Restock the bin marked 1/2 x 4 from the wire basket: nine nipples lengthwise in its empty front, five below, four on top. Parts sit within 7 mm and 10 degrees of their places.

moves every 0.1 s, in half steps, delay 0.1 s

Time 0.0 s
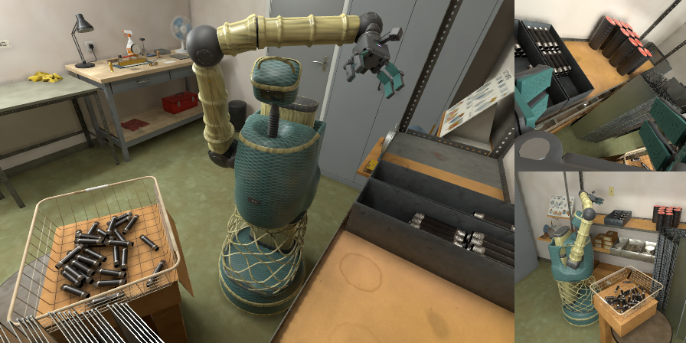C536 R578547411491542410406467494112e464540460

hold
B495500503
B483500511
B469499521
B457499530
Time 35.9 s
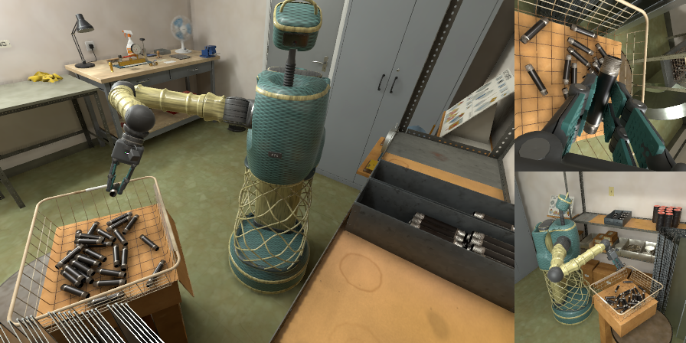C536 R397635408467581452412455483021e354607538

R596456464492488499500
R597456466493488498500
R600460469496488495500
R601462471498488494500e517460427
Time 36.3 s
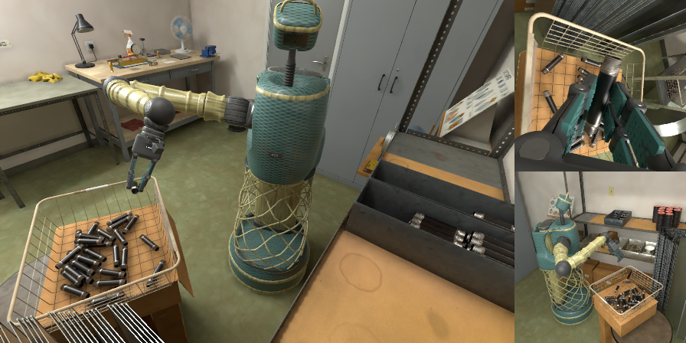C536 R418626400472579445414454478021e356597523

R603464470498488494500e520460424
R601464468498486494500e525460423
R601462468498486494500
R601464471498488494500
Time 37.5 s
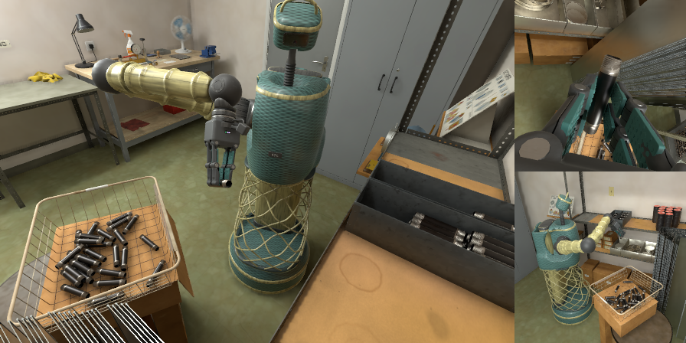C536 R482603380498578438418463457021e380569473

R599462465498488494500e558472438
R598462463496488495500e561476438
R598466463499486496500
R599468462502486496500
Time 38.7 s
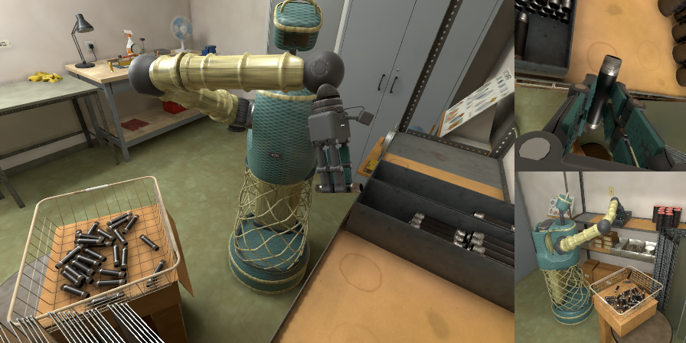C536 R550583355520584450431475432021e431556433

R552490483506494498500
R532494489504494499500
R514496495
R504498499
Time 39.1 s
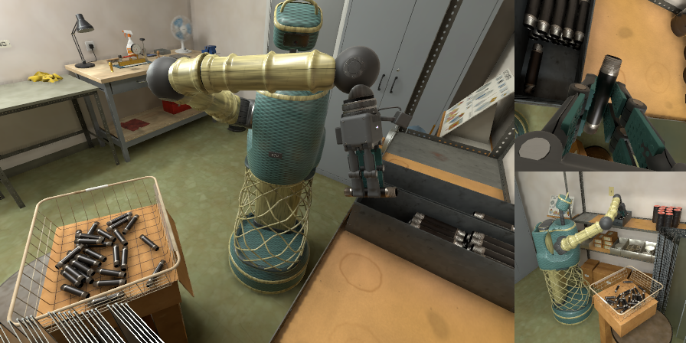C536 R563581351523587456435480427021e443556427

hold
hold
R500500500
hold
R500500500
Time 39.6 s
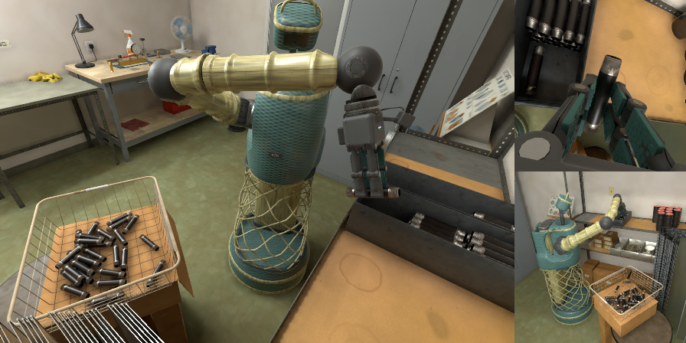C536 R564581351523587456435480426021e444556427

R500502500
hold
hold
hold
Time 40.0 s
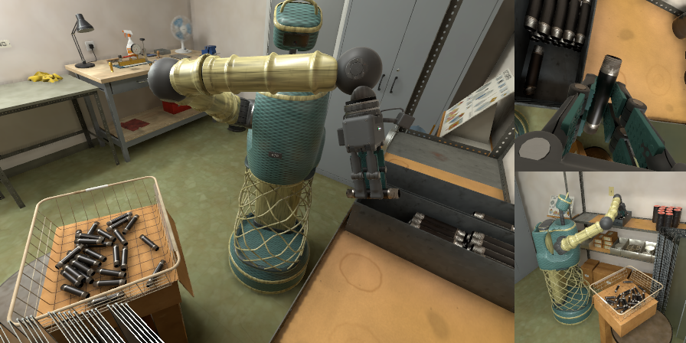C536 R563582350523587456435480426021e444556427

R505500504506500501500
R512502506510498503500
R520506507516498505500
R527508512525496506500
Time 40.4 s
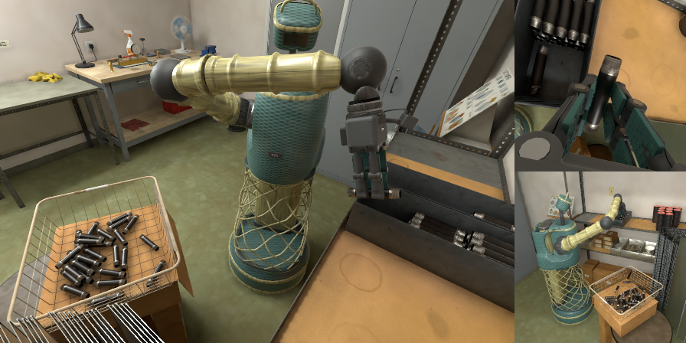C536 R565582351522589461436483425021e446557426

R534510515530496507500
R538510517532496509500
R539510518534494509500
R539510518534494509500
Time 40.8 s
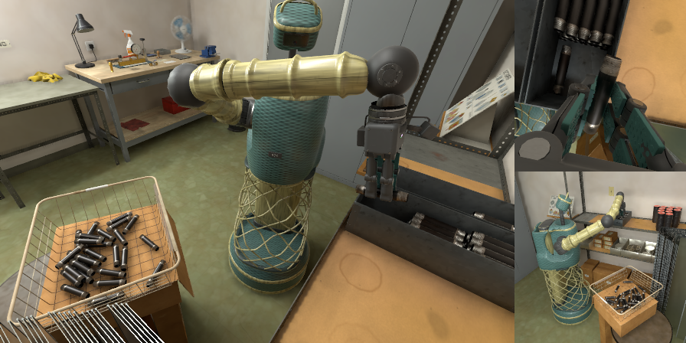C536 R572585354517597483439497421021e458558422

R539516518533494507500
R536526518532494506500
R529546515530496503500
R521564511526498501500
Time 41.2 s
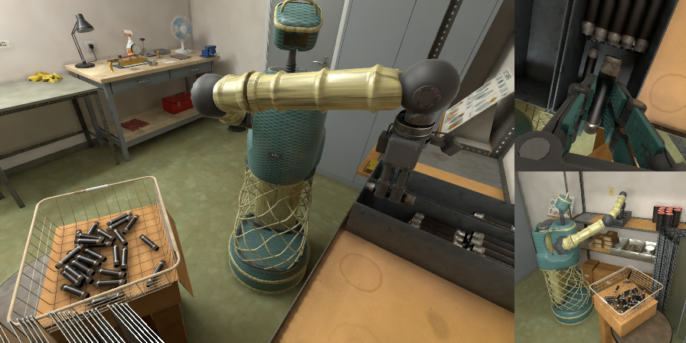C536 R580589358513599509442515420021e474562417

R510570507518498497500
R504562505509500496500
R501546504505500496500
R501532502
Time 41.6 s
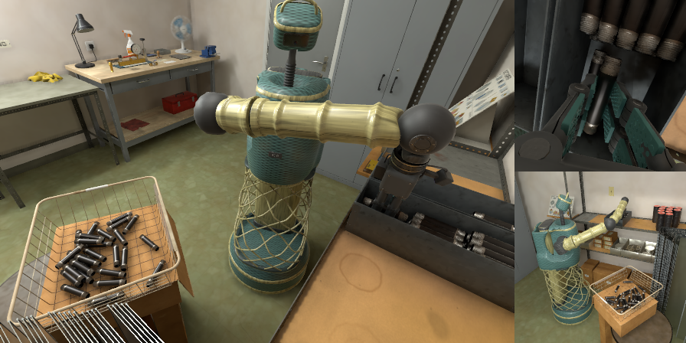C536 R583604360514597521443525422021e476572412

R501526502
R501524502
R503520508
R508514514
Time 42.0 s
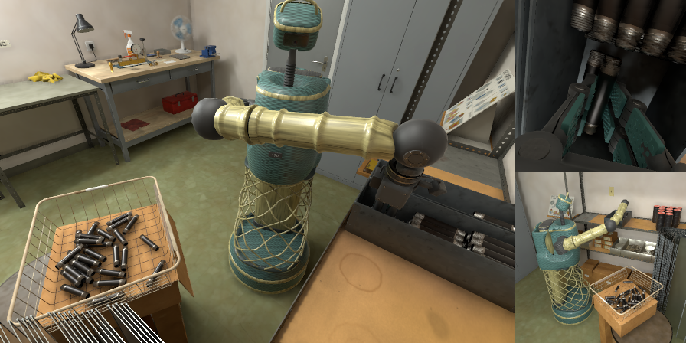C536 R583610360515597521444526422021e474576411

R512506516
R511500514
R505500506
R496500495
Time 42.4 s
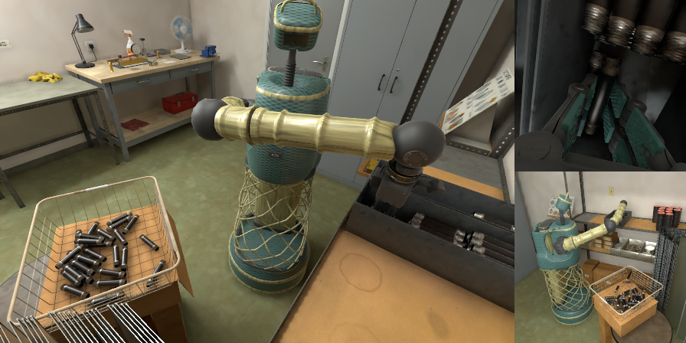C536 R585611363515597521444526421021e474576411

hold
R499500498500500500510
R501500502500500500505
hold
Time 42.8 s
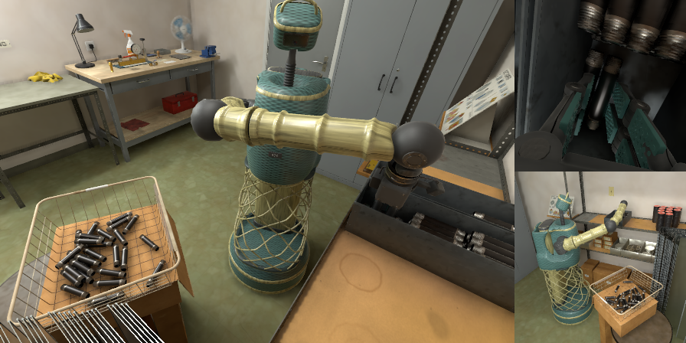C536 R584611362515596521444526422031e474577411

R500500500
hold
hold
hold
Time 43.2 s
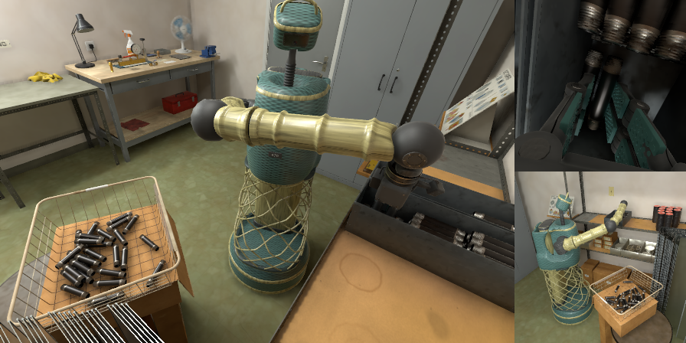C536 R585611362515596521444526422026e474577411

hold
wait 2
R501498502
hold
hold
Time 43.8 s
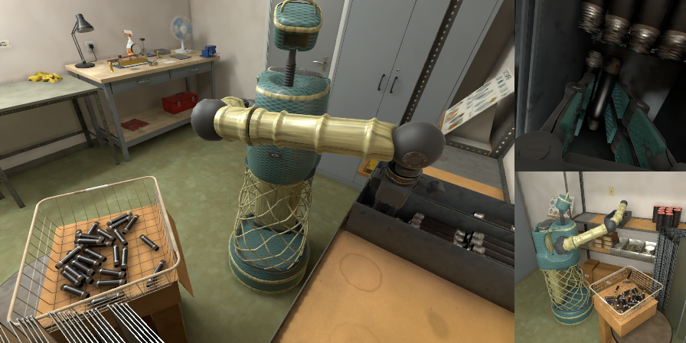C536 R585611363515596521444526422026e474577411

hold
hold
R499484498
R498466497498500501500
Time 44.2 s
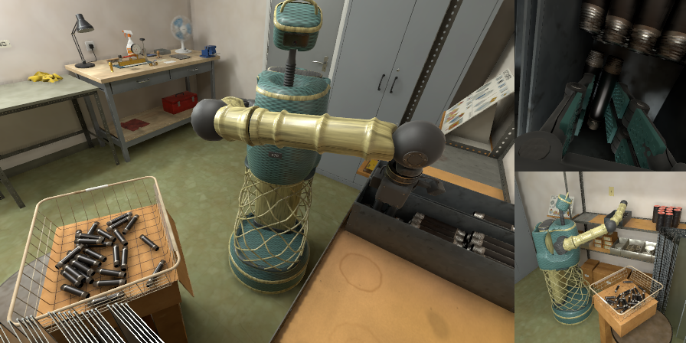C536 R585611363515597521444526422026e474576411

R495442494495500504500
R492424493492500506500e517460515
R484412492484502505500
R472412493476502501500
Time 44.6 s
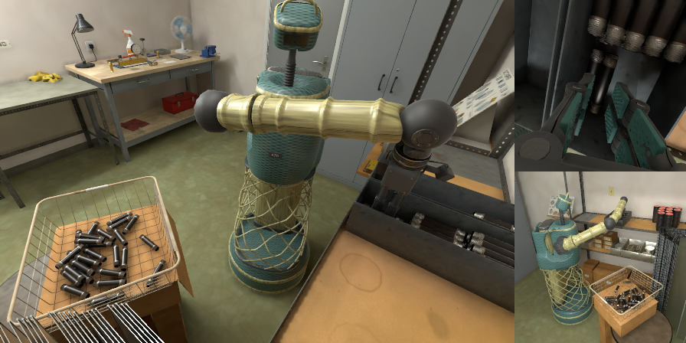C536 R583599361513597518443522421026e476570413

R458426497469502496500
R448448502465504494500
R440468508464506492500
R434482515464510492540
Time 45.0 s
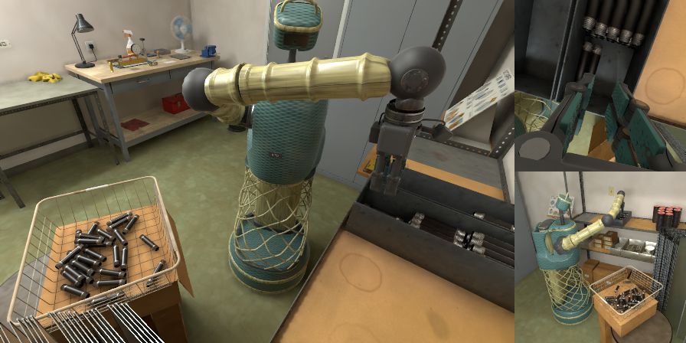C536 R575584360515599496442505419026e465559420

R428496525466512491500
R422510529467514490500
R413520531468516491500e379502552
R407524533470518493500e382508557
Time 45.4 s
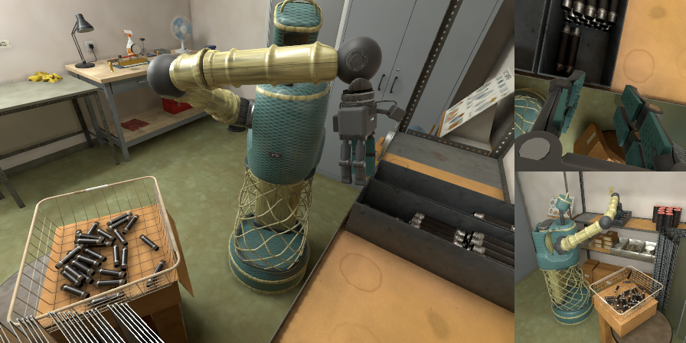C536 R559583365520593468434488425062e440554430

R403526534475518494500
R401528532478516494500
R402534527482516496500
R402538527486518498500
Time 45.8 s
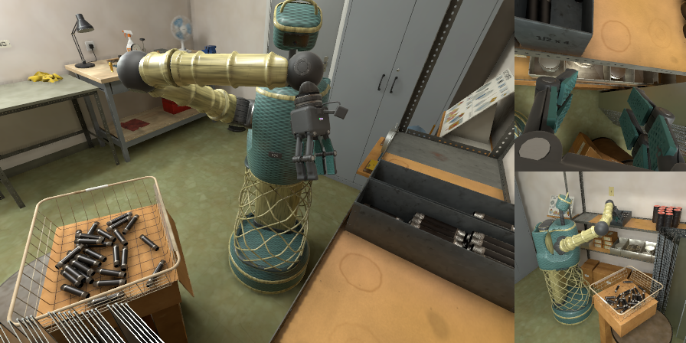C536 R538588372519582447425477438066e415556443

R403540524493518500500e424526553
R404542523496518501500e429532549
R403546518498516501500e435532550
R403546518501516502500e439532552
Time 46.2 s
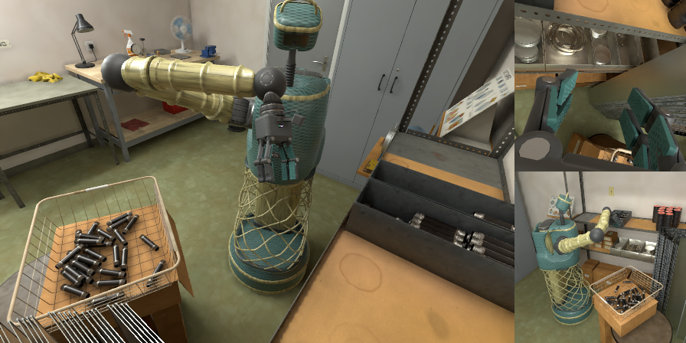C536 R516597378512577438417474451066e397562456

R403544518502516503500e443532554
R403546518502516503500e446534554
R403544518502518503500
R403544518502518503500
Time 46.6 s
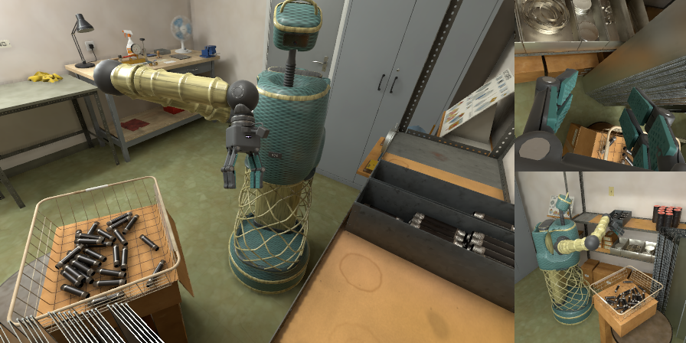C536 R495607382504578437412473461066e383570468

R405542520502516503500
R403542521502516503500e450544563
R402542520502516503500
R402544520502516503500
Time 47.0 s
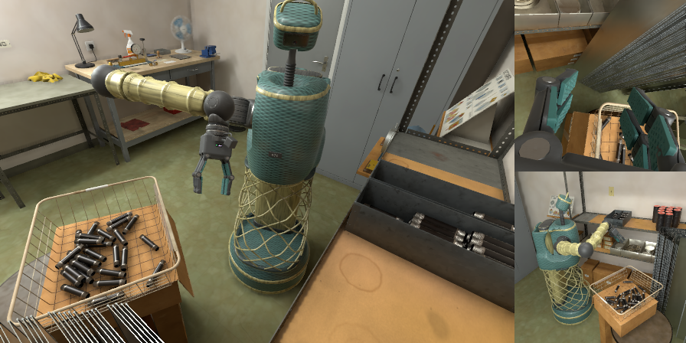C536 R473617386495578438408472472066e372578482

R403540521501516504500
R403538521501514504500
R403538521501514504500e468544570
R401540522501516504500e471550567
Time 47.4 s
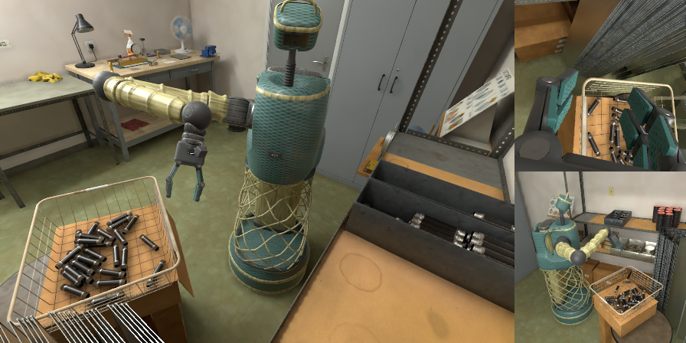C536 R451626390486579440406470482066e363587498

R403540524501516504500
R404540526501516502500
R407540533502514499500
R409540539503514498500
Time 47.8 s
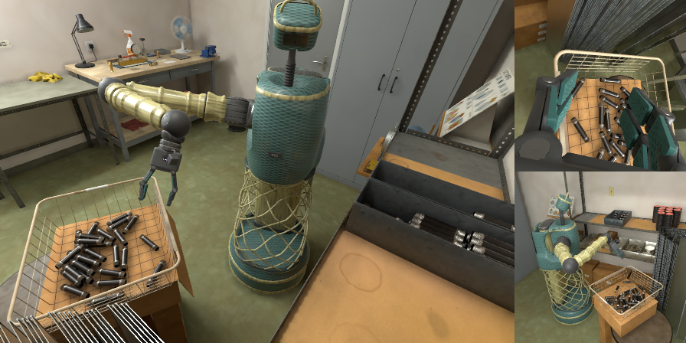C536 R432634395479578442405468492066e357597514

R412542547504514495500
R417542553506512491500
R423542561506512488500
R428542567506512485500
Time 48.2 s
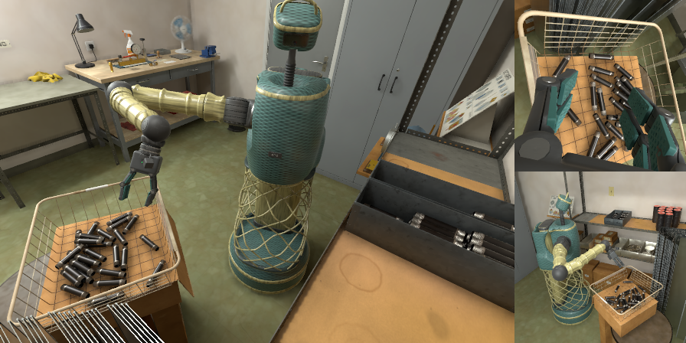C536 R409645405476581447404473502066e354607535

R435542572507512482500
R440542576505510481500
R445542580506508478500
R449538582507508477500
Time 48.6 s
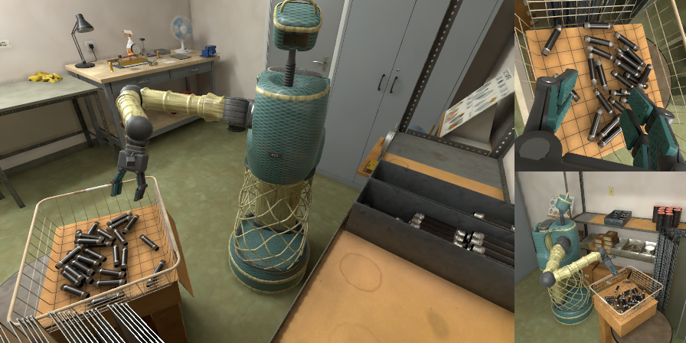C536 R396653419482586452402484508066e356619559

R460534576506508478500
R470528563505506481500e527530578
R480518546505502486500
R487512530503502490500
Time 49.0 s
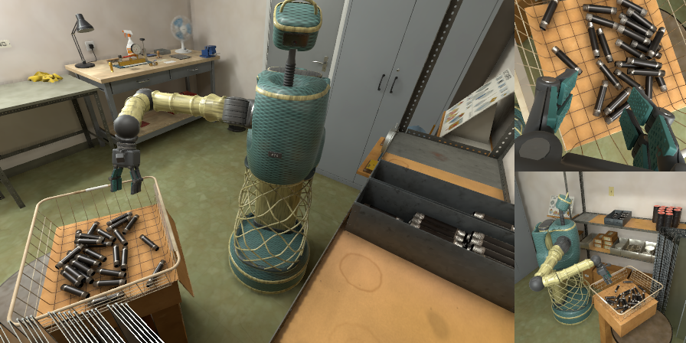C536 R384662437496590456401502514066e362628579

R495506514
R500500503502500499500
hold
hold
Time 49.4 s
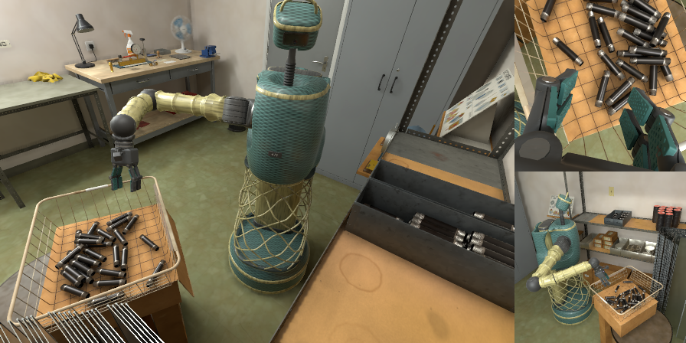C536 R382664442500590457401507515066e364630584

hold
hold
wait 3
R505504494503496500474
R509508488504490502500
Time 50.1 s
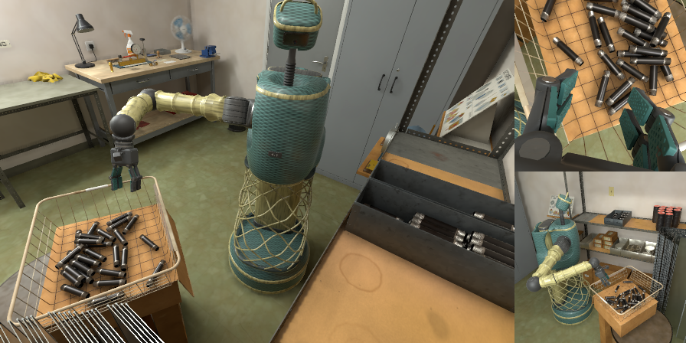C536 R382664441500590457401507515066e364630584

R514512482507484502500
R517516477508478501500
R521520469510472503500
R525524466511468504500
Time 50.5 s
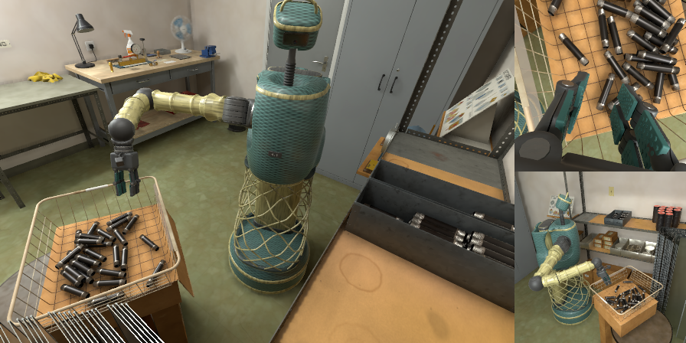C536 R385666438503592461400505506040e362627577

R526526465514468505500
R523524465514468505500
R523524465512468503500
R525524466512468503500
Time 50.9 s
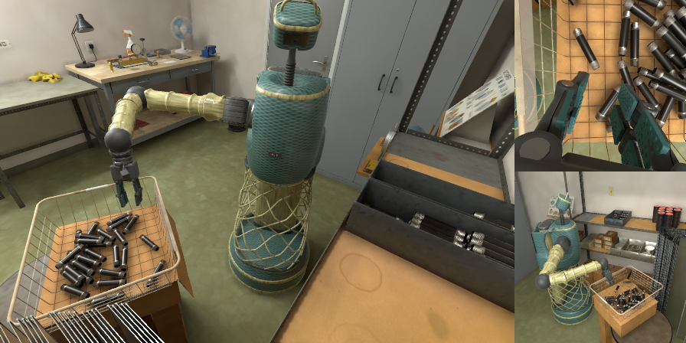C536 R390672430508596473402502479040e357621563

R526524465512466503500
R526526465512466503500e490482424
R523526465511468504500e493488425
R525524466512468506500
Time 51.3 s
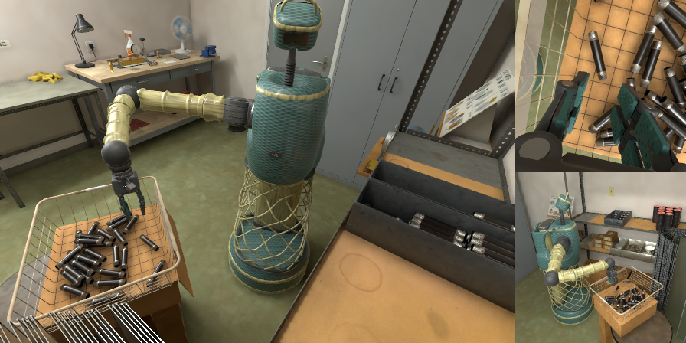C536 R395678422511598485411503455040e354616546

R523526467514468505500
R523532470512468503500
R517540477512468503500
R514546482511468504500
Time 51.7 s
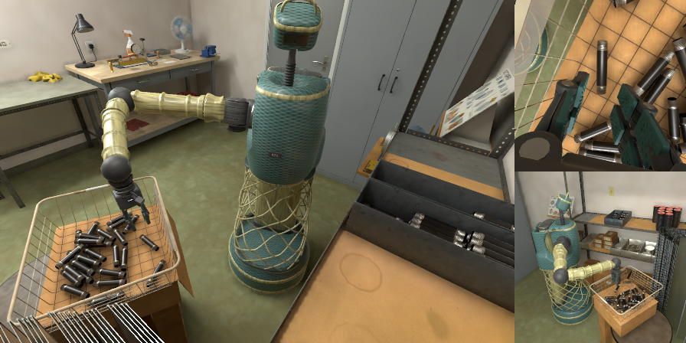C536 R400685415510599497424506435040e354613529

R509558488511470504500
R505566496510476503500
R504562502504486502500
R504552505
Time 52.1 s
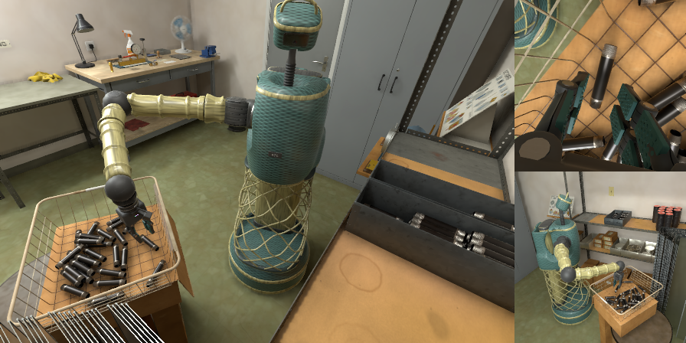C536 R402695412507599507439510422040e355613517

R504538505
R504526502500500500500
R503512500
R501502502
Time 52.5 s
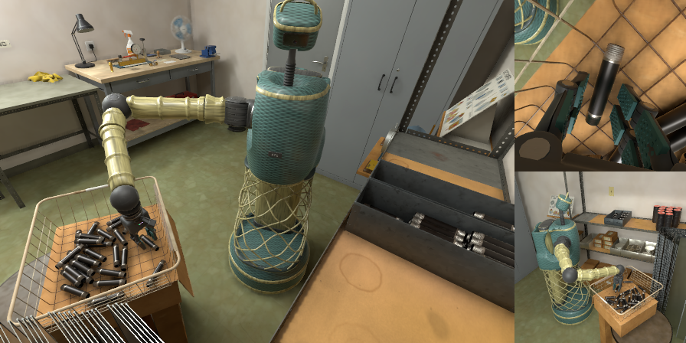C536 R403706413507599508442511419040e355614515

hold
R500498500500500500460
hold
R502500499
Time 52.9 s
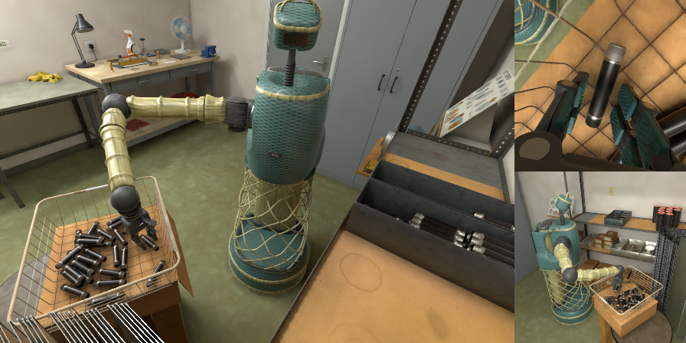C536 R403707413507599509442511419037e355615515

hold
hold
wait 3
R500484500
R499466498498500501500
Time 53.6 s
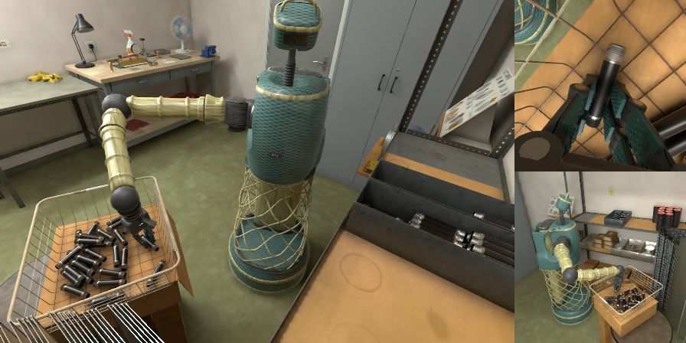C536 R403707413507599509442511419021e355615515

R499444496492500506500
R499426496486500511500
R500412497479500516500e496492544
R502408499475500519500
